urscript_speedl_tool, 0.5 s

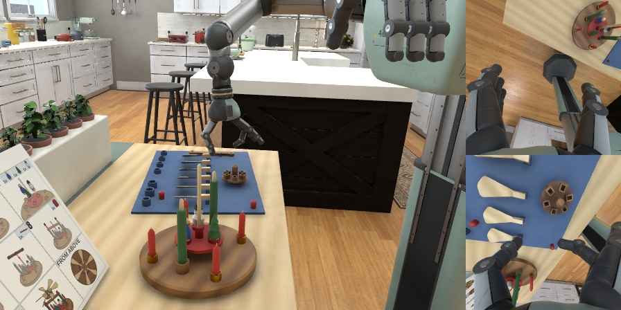R -7 352 1041, 10 99 -9, 93 -6 36, 56, tips 0 -44 143, 23 102 129, 0 29 132, -23 102 129. L 154 14 438, 0 100 0, -27 0 96, 126, tips 0 76 145, 23 -74 147, 0 -74 147, -23 -74 147. Base. Camera 493, 1 34 94, 100 -3 0

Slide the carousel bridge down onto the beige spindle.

speedl(in_tool([0.249, 0.066, 0.019, -0.09, 0.15, -0.95]), a=5) # right
rq_move(191) # right
set_thumb([0.000, 0.029, -0.021]) # right
set_index([0.000, 0.000, 0.000]) # right
set_middle([0.000, -0.005, 0.001]) # right
set_ring([0.000, 0.000, 0.000]) # right
speedl(in_tool([0.000, 0.001, 0.000, 0.00, 0.00, 0.00]), a=5) # left
rq_move(0) # left
set_thumb([0.000, 0.000, 0.000]) # left
set_index([0.000, 0.000, 0.000]) # left
set_middle([0.000, 0.000, 0.000]) # left
set_ring([0.000, 0.000, 0.000]) # left
set_base([0.000, 0.000, 0.000])
